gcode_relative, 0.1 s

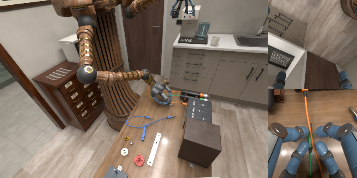R 709 -124 42, 65 13 -74, -38 -79 -47, 27, tips 0 -24 179, 23 0 179, 0 23 178, -23 0 178. L 469 568 527, 0 0 -100, 0 -100 0, 195, tips 0 110 179, 110 0 179, 0 -110 179, -110 0 179. Base. Camera 985 -786 754, -53 56 -63, 77 63 -10

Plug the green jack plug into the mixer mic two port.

T1 G91 G1 X0.3 Y1.7 Z-4.1 A0.0 B0.0 C0.0 S26.8
